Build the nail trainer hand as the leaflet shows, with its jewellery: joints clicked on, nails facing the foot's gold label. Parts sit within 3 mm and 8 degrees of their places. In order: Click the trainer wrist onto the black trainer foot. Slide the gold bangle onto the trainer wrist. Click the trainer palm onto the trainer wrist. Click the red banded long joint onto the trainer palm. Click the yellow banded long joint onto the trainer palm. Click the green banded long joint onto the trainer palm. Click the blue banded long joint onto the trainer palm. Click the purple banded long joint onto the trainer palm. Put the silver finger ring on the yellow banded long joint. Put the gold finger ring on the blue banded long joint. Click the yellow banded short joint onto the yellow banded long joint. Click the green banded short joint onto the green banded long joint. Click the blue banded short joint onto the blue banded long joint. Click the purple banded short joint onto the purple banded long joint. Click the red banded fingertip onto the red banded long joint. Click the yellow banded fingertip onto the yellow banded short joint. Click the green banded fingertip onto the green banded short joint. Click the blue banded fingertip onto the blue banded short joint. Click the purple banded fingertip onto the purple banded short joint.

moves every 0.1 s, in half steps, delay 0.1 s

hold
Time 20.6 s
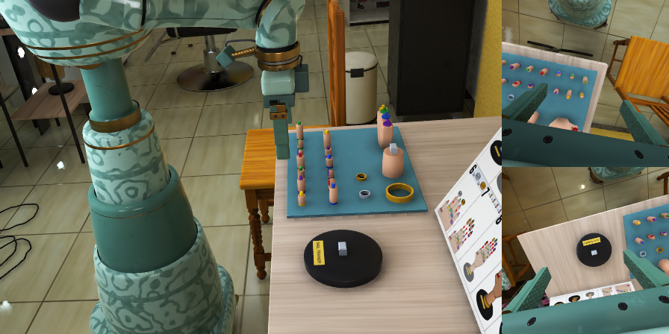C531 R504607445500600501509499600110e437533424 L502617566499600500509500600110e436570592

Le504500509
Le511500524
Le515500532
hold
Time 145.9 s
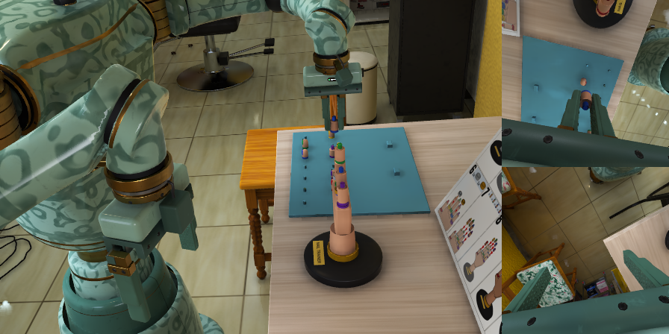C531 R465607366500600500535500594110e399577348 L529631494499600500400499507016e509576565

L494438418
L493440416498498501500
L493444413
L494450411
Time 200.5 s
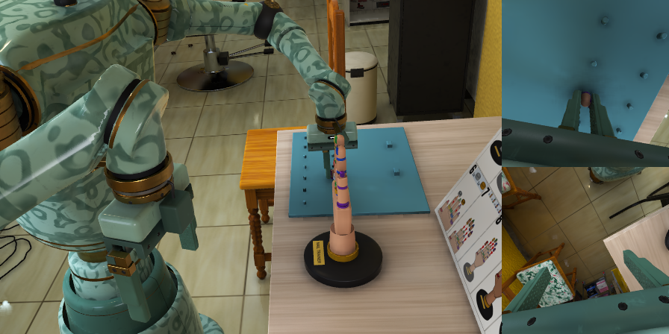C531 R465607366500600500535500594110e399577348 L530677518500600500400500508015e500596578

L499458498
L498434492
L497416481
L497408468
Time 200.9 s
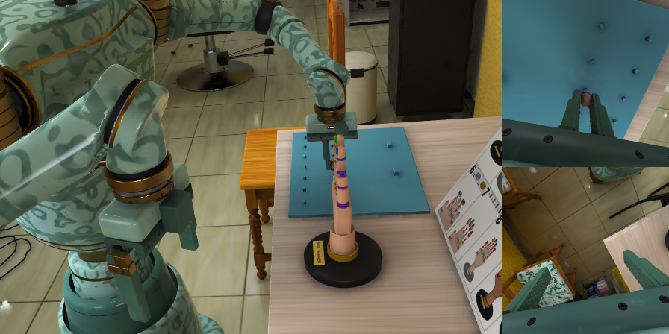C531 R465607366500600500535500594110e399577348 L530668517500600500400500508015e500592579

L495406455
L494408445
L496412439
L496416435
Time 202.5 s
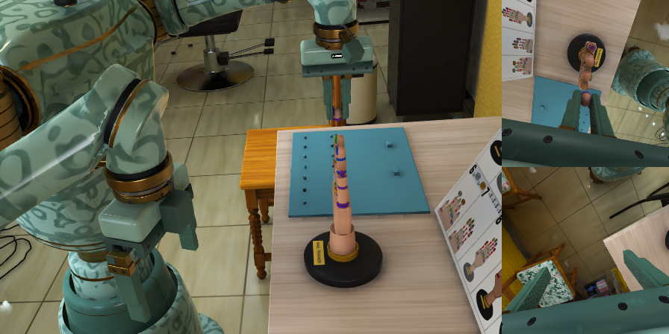C531 R465607366500600500535500594110e399577348 L526606453497600501400497506015e510561522

L498534447
L499524476
L502510495
hold
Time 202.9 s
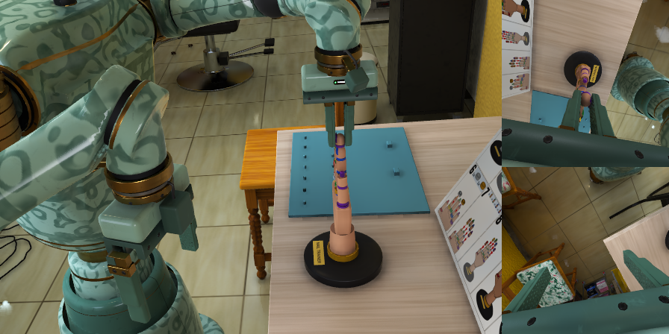C531 R465608366500600500535500594110e399577348 L526611441498600501400498506015e506564509

hold
hold
hold
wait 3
L498516496
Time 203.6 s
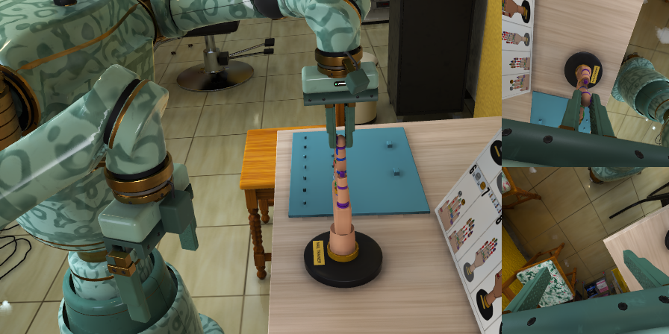C531 R465607366500600500535500594110e399577348 L526611441498600500400498506015e506564509

L500534491
L501544493
L499542498
L498532501
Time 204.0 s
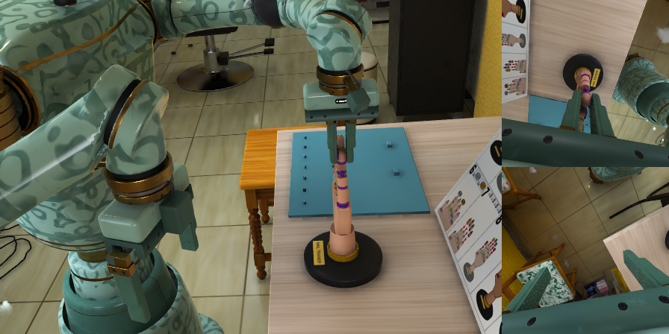C531 R465608366500600500535500594110e399577348 L526619439498600501400498506015e506568508

L498522501
L500520500
L500522500
L501522502
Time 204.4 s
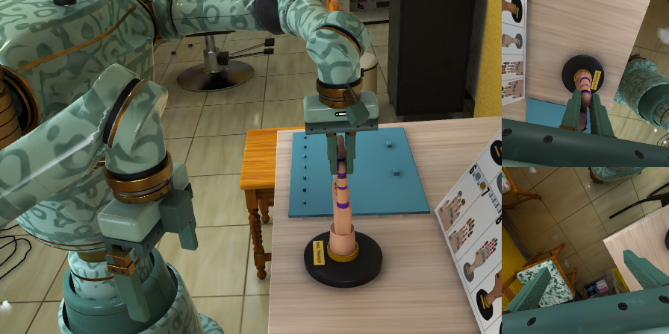C531 R465607366500600500535500594110e399577348 L526623439499600500400499506015e507571508

hold
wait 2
L499504503
L499500503
L500500500
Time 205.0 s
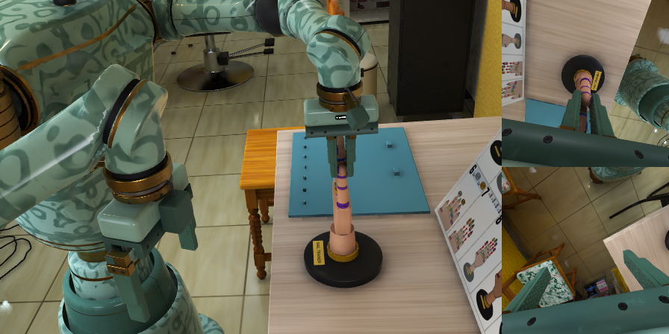C531 R465607366500600500535500594110e399577348 L526624439499600500400499506015e507572508

L500500500500500500513
hold
hold
hold
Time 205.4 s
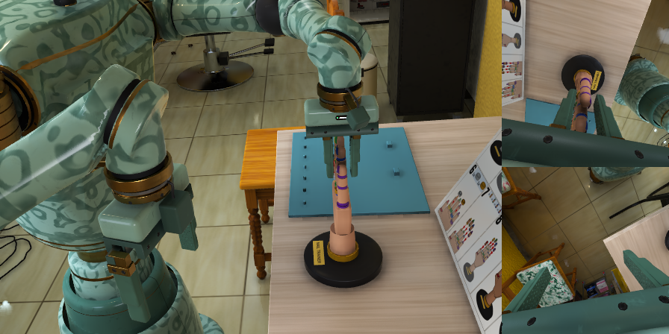C531 R465607366500600500535500594110e399577348 L526625439498600500400498506028e507572508

L498494501
L498472501
L497446504
L492424515
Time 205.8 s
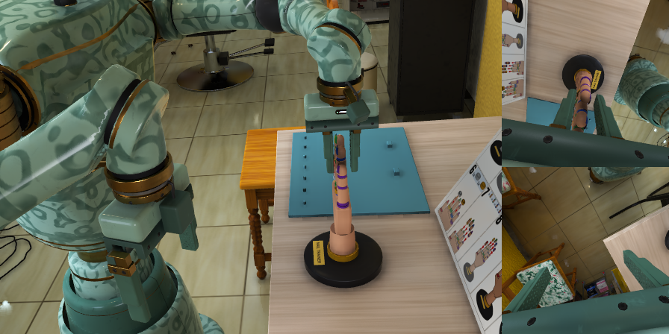C531 R465607366500600500535500594110e399577348 L526621439498600500400498506028e507570508

L484416531
L472422550e511462553
L463436568500500500532
L461452581
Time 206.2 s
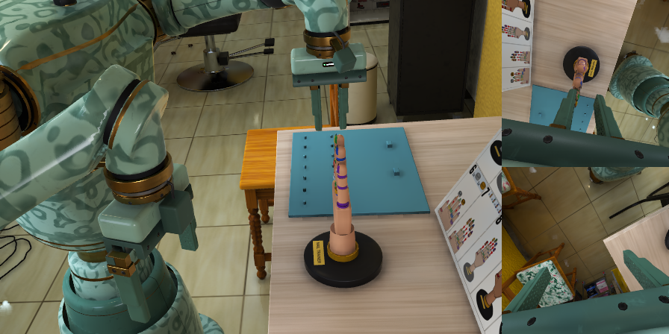C531 R465608366500600500535500594110e399577348 L522604448499600500400499506028e508561515

L458466585
L460480575
L469488557
L483496532
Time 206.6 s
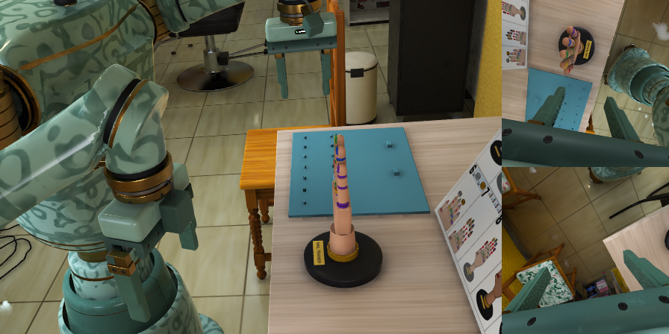C531 R465607366500600500535500594110e399577348 L513597464499600499400499506060e511557533

hold
hold
L498500501
hold
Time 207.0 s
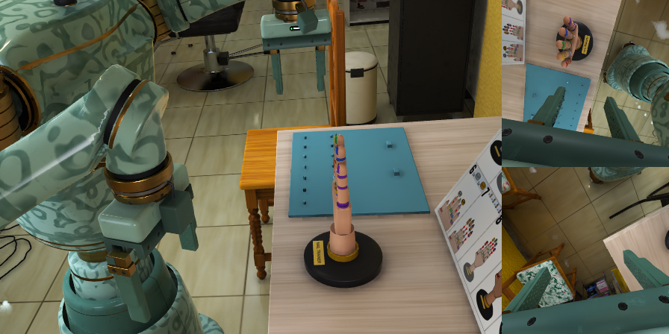C531 R465608366500600500535500594110e399577348 L512597467499600500400499506060e511557537

hold
hold
hold
hold
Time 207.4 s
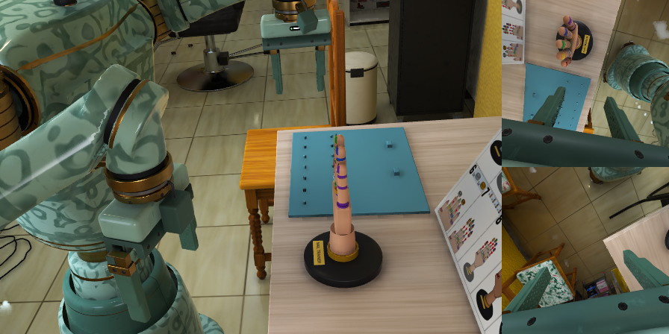C531 R465607366500600500535500594110e399577348 L512597467499600500400499506060e511557537

hold
hold
